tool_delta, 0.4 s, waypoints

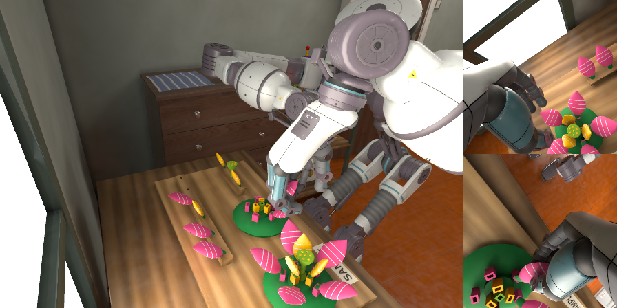R 176 541 723, -42 63 -65, 60 73 33, 9, tips 21 42 153, 33 70 154, 9 72 155. L 135 317 416, 30 94 14, 85 -33 40, 40, tips 21 -28 154, 34 -88 155, 9 -88 154. Base. Camera 633, 1 50 86, 100 -2 0

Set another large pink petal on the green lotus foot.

R496501493500500500503t500499500i500502500m500502500 L500500500500500500501t500500500i500500499m500500500 B500500500
